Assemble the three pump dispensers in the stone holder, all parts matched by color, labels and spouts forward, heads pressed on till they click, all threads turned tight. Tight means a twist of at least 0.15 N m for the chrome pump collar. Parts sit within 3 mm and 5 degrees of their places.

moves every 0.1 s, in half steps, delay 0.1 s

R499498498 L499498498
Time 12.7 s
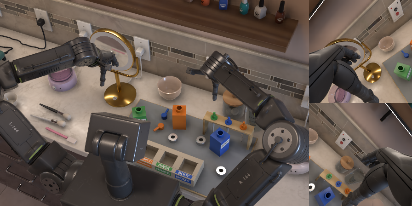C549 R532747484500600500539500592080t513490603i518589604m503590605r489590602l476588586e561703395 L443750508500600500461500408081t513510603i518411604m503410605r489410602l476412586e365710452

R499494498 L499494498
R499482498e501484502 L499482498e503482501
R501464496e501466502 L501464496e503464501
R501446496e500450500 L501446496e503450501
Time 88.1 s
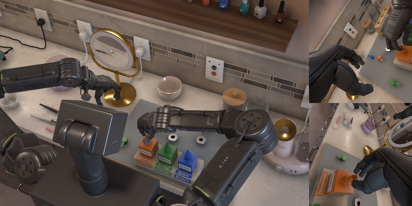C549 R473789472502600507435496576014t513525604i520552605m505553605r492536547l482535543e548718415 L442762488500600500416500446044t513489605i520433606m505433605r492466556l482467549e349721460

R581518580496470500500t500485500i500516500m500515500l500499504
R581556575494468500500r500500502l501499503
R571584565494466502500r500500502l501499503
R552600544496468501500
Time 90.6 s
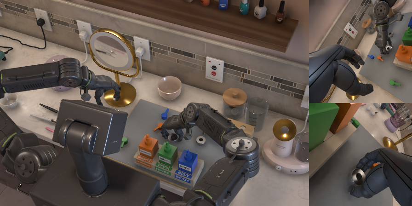C549 R494823493501600500411500545038t513514604i520564605m505565605r492534556l482533550e542753420 L442762488500600500416500446044t513489605i520433606m505433605r492466556l482467549e348721460

Ri500496500m500495500
Rt500504500i500496500m500495500
Rt500499500i500496500m499500500
Rm500501500
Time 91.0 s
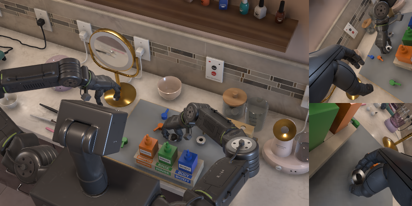C549 R494823492501600500411500545031t513516604i520560605m505560605r492534556l482533550e542753420 L442762488500600500416500446044t513489605i520433606m505433605r492466556l482467549e348721460

Rt500504499i499500500m500498499r500500499
Rt501511499i499499500m500495499r500500498l501500498
hold
R501496497t501507499r500500497
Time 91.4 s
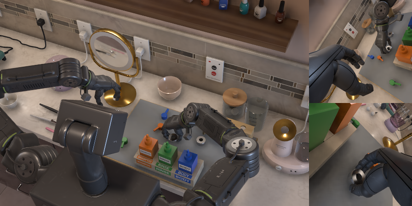C549 R494823492501600500411500545030t513518604i520560605m505560605r492534555l482533549e542753420 L442762488500600500416500446044t513489605i520433606m505433605r492466556l482467549e348721460

R501482497500496500500t500508498i500496499l500500498
R501464497500492500500t500509498i500495499m500494498r500500498
R500444496500482500500r500500498l500500498e502472506
R499432492500472500500t500511498i499494499m500493498r500500498l501500498e499470509
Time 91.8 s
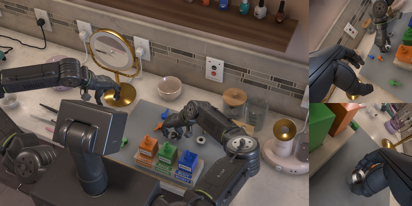C549 R494819493501600500409501542029t513518604i520560605m505560605r492534552l482533547e543752420 L442762488500600500416500446044t513489605i520433606m505433605r492466556l482467549e348721460

R499422487500464500500r500500498e499464509
R498416484498460501500t501513498i499494499m500492498r500500498l500500498
R498414477498458501500t501514497i499494499r500500498
R497414471498458501500t501515497i499493499r500501498l500500498
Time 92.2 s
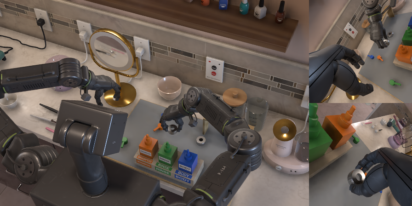C549 R493806491501600500402501522028t513518604i520559605m505559605r492534550l482533545e543746421 L442762488500600500416500446044t513489605i520433606m505433605r492466556l482467549e348721460

R496418463500458500500l500501499
R494422453500458500500l500501499
R492430443498456501500e512466491
R491438435498456501500r499501499l500501499e514460492
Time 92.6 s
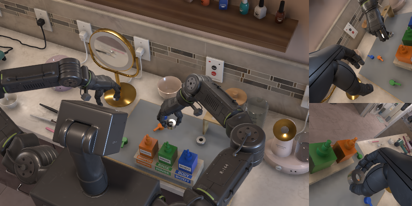C549 R492791484501600501400501496028t513518604i520559606m505559605r492535548l482534543e545740421 L442762488500600500416500446044t513489605i520433606m505433605r492466556l482467549e348721460

R491450428498456501500e513450489
R489460423498458501500e514448486
R490478420498460501500e515458483
R491492428498466501500
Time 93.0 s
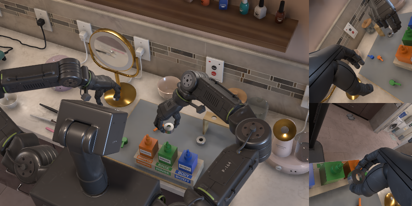C549 R491783472500600501405501470028t513518604i520559606m505559605r491536547l482535543e548732418 L442762488500600500416500446044t513489605i520433606m505433605r492466556l482467549e348721460

R494510446498474501500
R496520467498482501500e500500500
R497518482
hold
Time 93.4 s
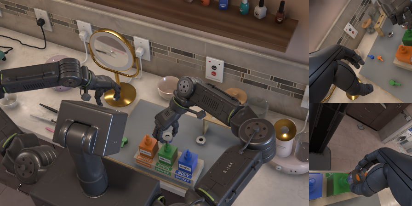C549 R489784464500600500410500456028t513518604i520559606m505559605r491536547l482535543e550729416 L442762488500600500416500446044t513489605i520433606m505433605r492466556l482467549e348721460

hold
hold
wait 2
R502500499
R502502499
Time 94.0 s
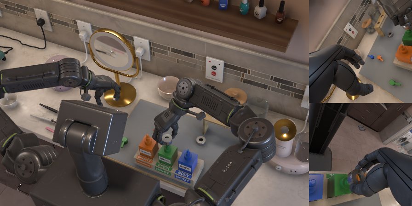C549 R489785463500600500411500455028t513518604i520559606m505559605r491536547l482535543e549729416 L442762488500600500416500446044t513489605i520433606m505433605r492466556l482467549e348721460

R502504499
R501508497
R501510497
R500512496
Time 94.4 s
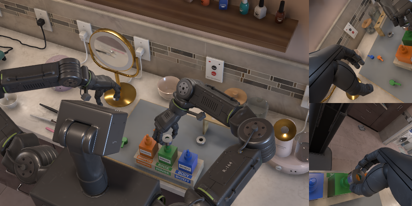C549 R489786464500600500411500455028t513518604i520559606m505559605r491536547l482535543e549729416 L442762488500600500416500446044t513489605i520433606m505433605r492466556l482467549e348721460

R500512496
R500512496
R501512497
R501512497
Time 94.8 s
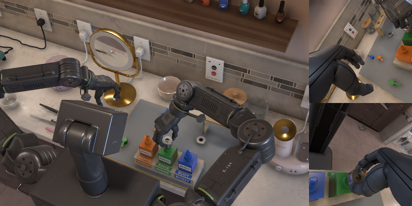C549 R489789464500600500411500455028t513518604i520559606m505559605r491536547l482535543e549731417 L442762488500600500416500446044t513489605i520433606m505433605r492466556l482467549e348721460

R501512497
R501512497
R501512497
R501512497
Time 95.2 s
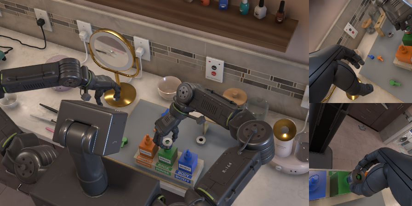C549 R489791464500600500411500455028t513518604i520559606m505559605r491536547l482535543e549732417 L442762488500600500416500446044t513489605i520433606m505433605r492466556l482467549e348721460

R501512497
R500512496
R500512496
R501512497
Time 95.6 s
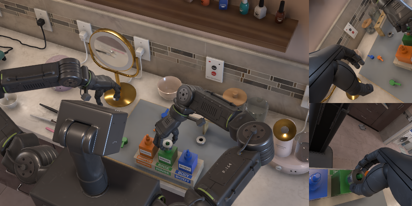C549 R489793464500600500411500455028t513518604i520559606m505559605r491536547l482535543e549733417 L442762488500600500416500446044t513489605i520433606m505433605r492466556l482467549e348721460

R501512497
R499512498
R501514497
R501496497
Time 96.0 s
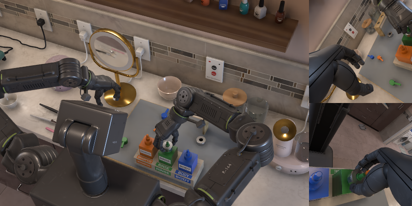C549 R489796464500600500411500455028t513518604i520559606m505559605r491536547l482535543e549735417 L442762488500600500416500446044t513489605i520433606m505433605r492466556l482467549e348721460

hold
R501492497
hold
hold
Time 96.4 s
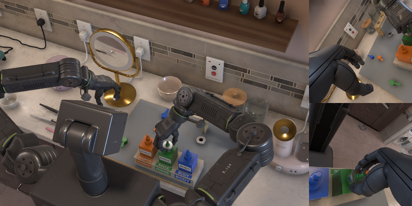C549 R489795464500600500411500455028t512518604i520559606m505559605r491536547l482535543e549735417 L442762488500600500416500446044t513489605i520433606m505433605r492466556l482467549e348721460

hold
R501500497502542499500t501517496i499492498m500491497
R501500497502586499500t501520494i499490497m500489496e544480455
R501500497500618500500
R501500497501624502500t503520494e540440448
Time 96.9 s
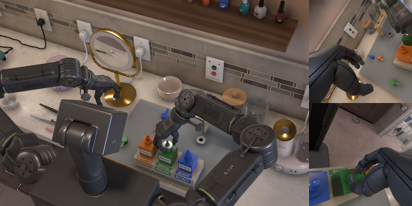C549 R489795464501600500403501475028t512518604i520558605m505559605r491536547l482535543e552734414 L442762488500600500416500446044t513489605i520433606m505433605r492466556l482467549e348721460

R501500497501618502500
R497500499503608501500e477372490
R497500497503590501500e425338517
R499498496501564502500e395340528
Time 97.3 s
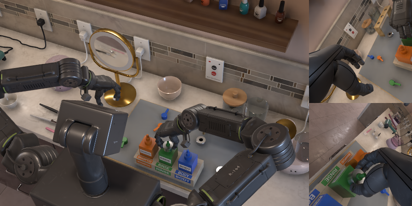C549 R489796464501600500411501546028t512518604i520558605m506559605r491536547l482535543e556720407 L442762488500600500416500446044t513489605i520433606m505433605r492466556l482467549e348721460

R503498492499540503500e416394520
R502498495499530503500e464460508
R500498496499526503500
R501498497501528502500
